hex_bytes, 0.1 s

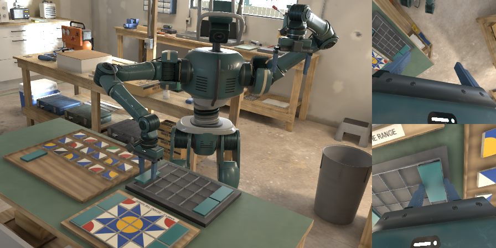R -98 699 1219, 0 100 0, -82 0 57, 47. L 415 292 1353, 0 100 -1, 100 0 5, 110. Base. Camera 750, 3 37 93, 100 -7 0

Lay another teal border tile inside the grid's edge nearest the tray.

7FA7FA805800800800B9C800800800800800800000800800800
